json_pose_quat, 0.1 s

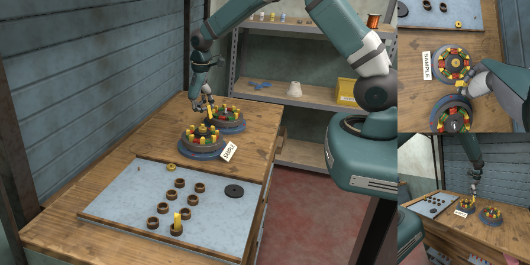R 534 -169 137, -46 -39 -80, 61 51 -60, 0, tips 15 43 123, 17 65 110, 6 44 74. Base. Camera 270 846 571, 25 -85 -46, -95 -30 3
{"arm": {"position": [0.534, -0.169, 0.137], "rotation": [0.135, -0.401, -0.859, 0.288], "gripper": 0.000, "thumb": [0.015, 0.043, 0.123], "index": [0.017, 0.065, 0.110], "middle": [0.006, 0.044, 0.074]}, "base": [0.000, 0.000, 0.000]}

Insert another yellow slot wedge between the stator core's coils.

{"arm": {"position": [0.533, -0.230, 0.135], "rotation": [0.091, -0.267, -0.910, 0.305], "thumb": [0.016, 0.052, 0.119], "index": [0.018, 0.060, 0.108], "middle": [0.007, 0.044, 0.074]}}
